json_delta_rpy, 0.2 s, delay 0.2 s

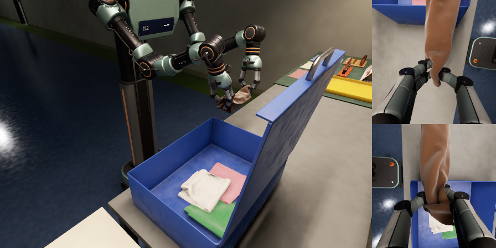R 616 -98 1064, 12 30 -95, 99 8 15, 0, tips 0 -10 146, 12 4 147, -12 6 147. L 617 96 1064, 17 -23 -96, -98 -8 -16, 0, tips 0 8 146, 12 -4 148, -12 -2 147. Base. Camera 1019 -772 1458, -57 63 -54, 74 67 0

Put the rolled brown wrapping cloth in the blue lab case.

{"right": {"position": {"x": 0.3, "y": -0.4, "z": -0.2}}, "left": {"position": {"x": 0.3, "y": -0.4, "z": -0.1}}, "base": {"forward": 0.4, "left": -3.5, "turn_left": 0.0}}
